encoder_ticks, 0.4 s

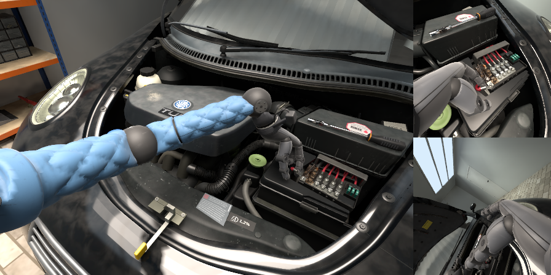R joints 47 5 -47 134 -11 -65 126, 518 70 501, 36 93 12, 93 -36 -3, 96, tips 17 -13 122, 29 106 124, 6 107 125, -18 107 121. L joints 65 47 -25 69 66 -76 38, 699 409 266, -2 -58 -81, -89 -36 27, 13, tips 17 -26 124, 25 -67 125, 6 -44 75, -13 -40 67. Torso joints 177. Camera 362 63 715, 21 75 -63, 97 -23 4
2588,2105,1511,3578,1920,1304,3482,96,17,-13,122,29,106,124,6,107,125,-18,107,121,2786,2578,1767,2838,2799,1187,2480,13,17,-26,124,25,-67,125,6,-44,75,-13,-40,67,177

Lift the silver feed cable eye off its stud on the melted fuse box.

2584,2107,1510,3577,1918,1309,3484,96,17,-13,122,29,106,124,6,107,125,-18,107,121,2788,2616,1791,2889,2845,1159,2539,27,17,-15,124,26,-77,125,6,-44,75,-13,-40,66,179
